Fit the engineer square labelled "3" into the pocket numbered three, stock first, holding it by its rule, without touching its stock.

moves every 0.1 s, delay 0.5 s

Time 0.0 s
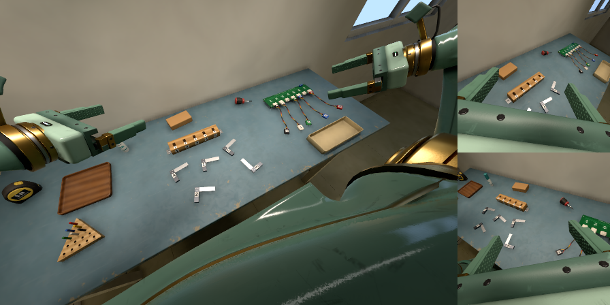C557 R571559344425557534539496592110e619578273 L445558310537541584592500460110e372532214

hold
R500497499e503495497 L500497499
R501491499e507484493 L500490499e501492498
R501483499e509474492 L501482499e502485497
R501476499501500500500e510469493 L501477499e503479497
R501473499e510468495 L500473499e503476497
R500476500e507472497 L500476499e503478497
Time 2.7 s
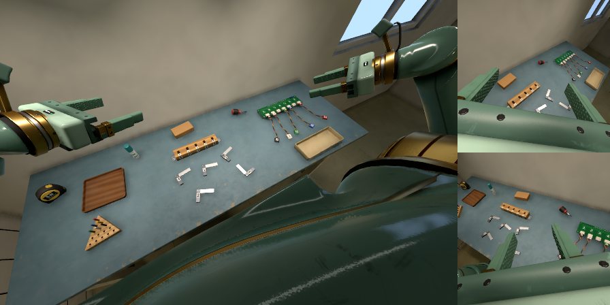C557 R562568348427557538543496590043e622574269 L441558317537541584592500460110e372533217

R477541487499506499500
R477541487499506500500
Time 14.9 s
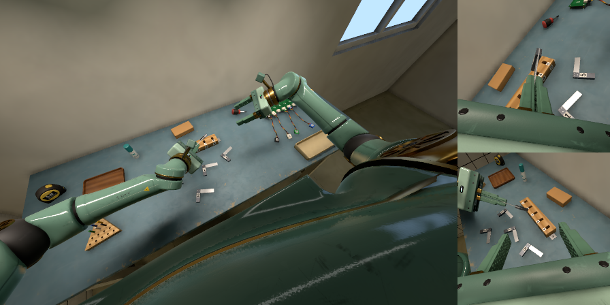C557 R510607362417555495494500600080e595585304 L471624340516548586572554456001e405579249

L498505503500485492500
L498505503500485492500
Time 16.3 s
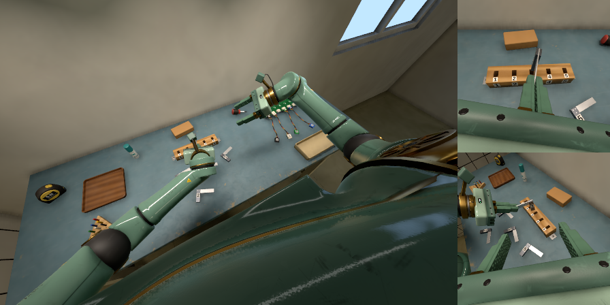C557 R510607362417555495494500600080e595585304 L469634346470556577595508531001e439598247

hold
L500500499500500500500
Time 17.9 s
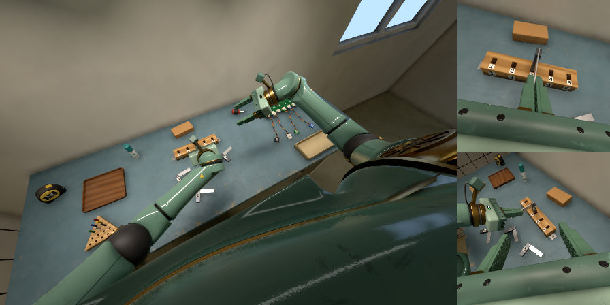C557 R510607362417555495494500600080e595585304 L469640348463557573589499546001e447597250

L501504500
L500504500
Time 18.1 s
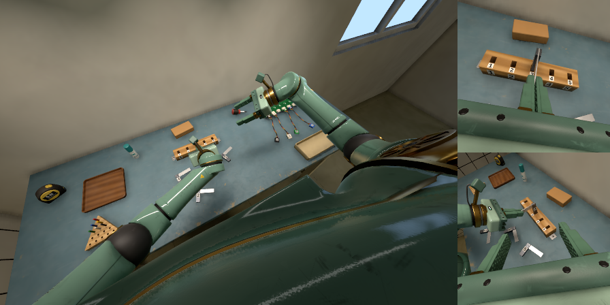C557 R510607362417555495494500600080e595585304 L469641348463557573589499546001e447597250

L500505499
L500504499
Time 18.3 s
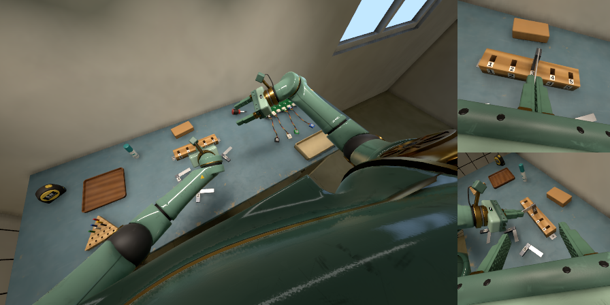C557 R510607362417555495494500600080e595585304 L469642348463557573589499546001e448597250

L500504500
L500505500
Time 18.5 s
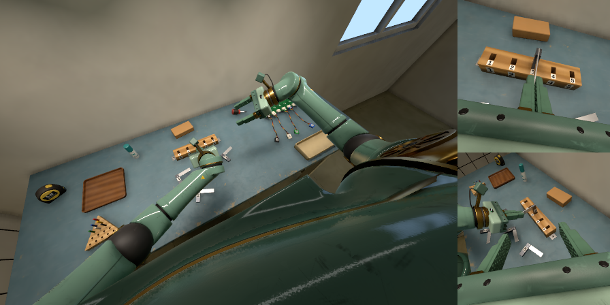C557 R510607362417555495494500600080e595585304 L469643348463557573589499546001e448597250

hold
L500501499
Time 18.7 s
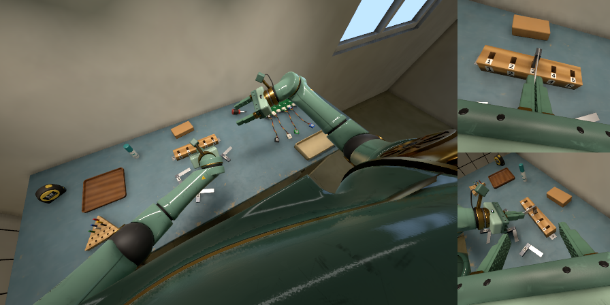C557 R510607362417555495494500600080e595585304 L469645348463557573589499546001e448596250

L500501499
hold
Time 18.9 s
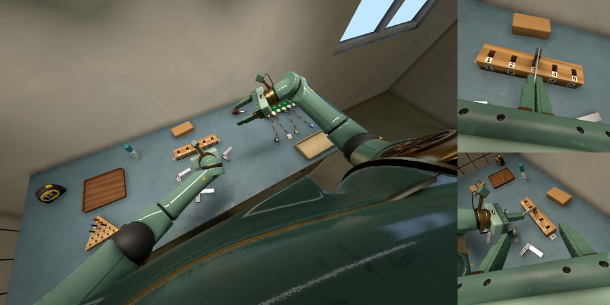C557 R510607362417555495494500600080e595585304 L469646348463557573589499546001e449596250

hold
hold
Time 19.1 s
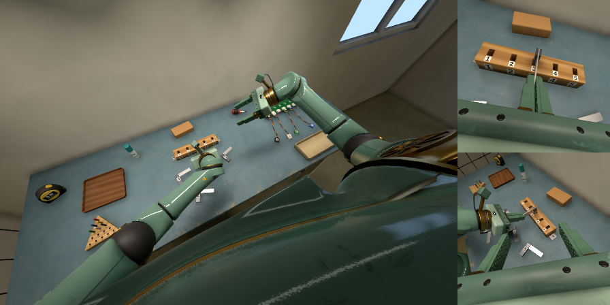C557 R510607362417555495494500600080e595585304 L469647349463557573589499546001e449596250

hold
L500501500
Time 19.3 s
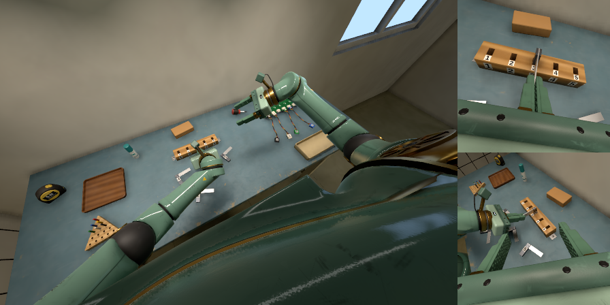C557 R510607362417555495494500600080e595585304 L469647348463557573589499546001e449596250

hold
hold
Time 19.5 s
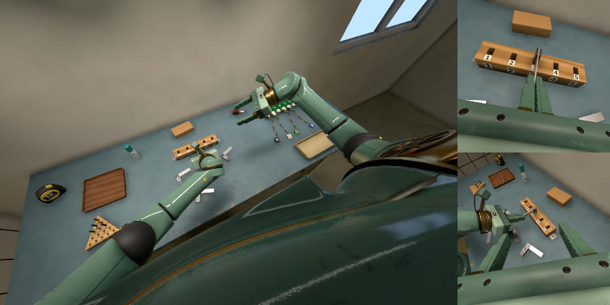C557 R510607362417555495494500600080e595585305 L469647349462556574589499546001e449596250

L499501500500500500540
L499501500500500500540
L500500500499500500531
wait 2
L500499500
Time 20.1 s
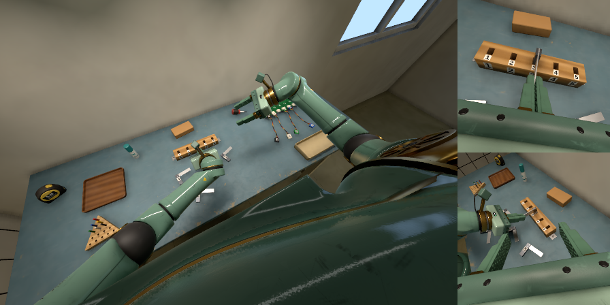C557 R510607362417555495494500600080e595585305 L469647349462556574589499546001e450596250

hold
hold
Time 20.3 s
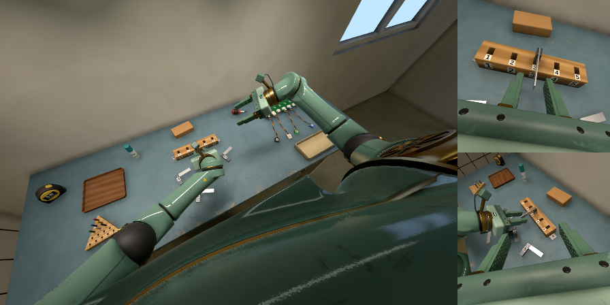C557 R510607362417555495494500600080e595585304 L469648348462556574589499546041e450596250

L501498499
L503492494
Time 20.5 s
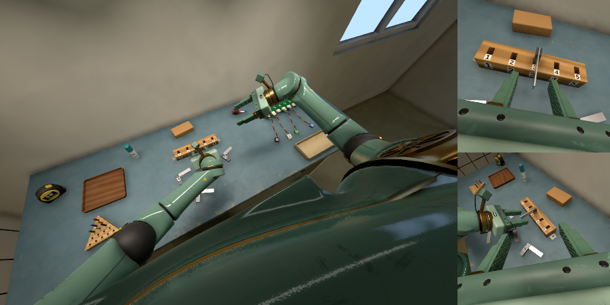C557 R510607362417555495494500600080e595585304 L469648348462557573589499546050e450596250

L505485489
L508477484
L510470481e494509486
L509468481e496508487
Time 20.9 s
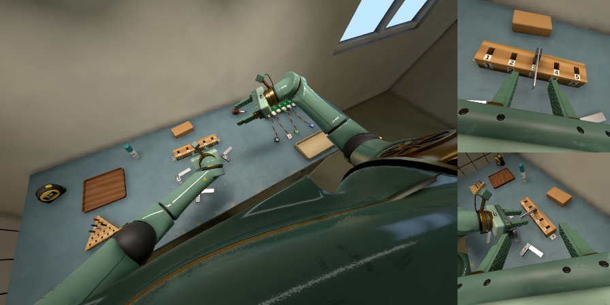C557 R510607362417555495494500600080e595585304 L469648348462557573589499546050e450596250

L509469483e500506488
L507477486
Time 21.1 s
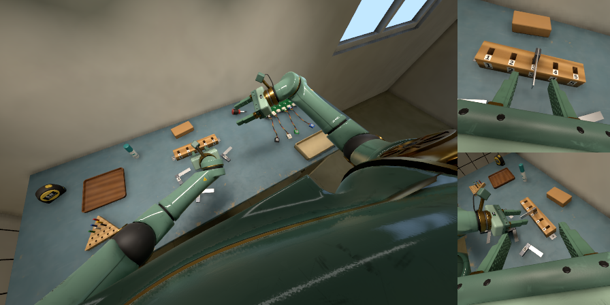C557 R510607362417555495494500600080e595585304 L470645347462557573589499546050e448598248

L504484491
L502491496
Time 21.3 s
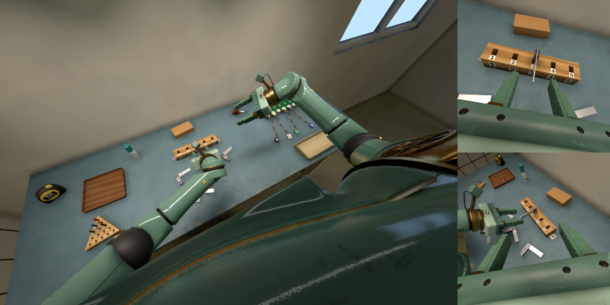C557 R510607362417555495494500600080e595585304 L472641344463557573589499546050e448599246

hold
hold
